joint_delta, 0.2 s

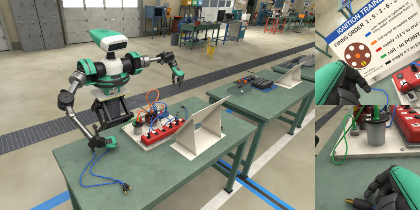R joints 71 49 -96 63 139 -80 -64, 408 -240 17, -62 17 -77, 27 96 0, 16, tips 16 25 124, 15 68 125, 6 44 75, -10 41 66, -22 39 60. L joints 110 86 -84 125 76 -81 47, 443 328 325, 0 -1 -100, -99 -14 0, 16, tips 15 -25 124, 15 -68 125, 7 -44 74, -10 -41 66, -21 -39 60. Torso joints 285. Base. Camera 1432 -683 917, -67 56 -48, 63 78 4

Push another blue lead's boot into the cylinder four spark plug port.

R494494501490499501494499t500500500i500500500m500500500r500500500l500500499 L500500500500500500500499i500500500m500500500r500500499l500500499 B500500500
